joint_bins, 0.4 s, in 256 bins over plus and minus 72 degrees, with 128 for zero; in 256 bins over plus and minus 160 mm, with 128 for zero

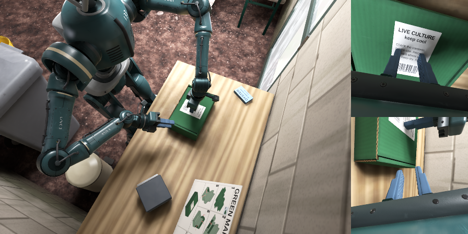R joints 54 67 -100 134 -23 -42 -1, 402 -143 929, 77 46 -45, 38 24 89, 24. L joints 98 4 -126 79 111 -59 63, 461 7 891, -7 1 -100, -3 -100 0, 34. Torso joints 445. Base. Camera 586 -478 1783, -19 40 -90, 91 42 0

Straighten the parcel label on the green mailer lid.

143 139 124 127 158 144 108 149 127 128 128 127 128 128 127 80 128 128 128 128
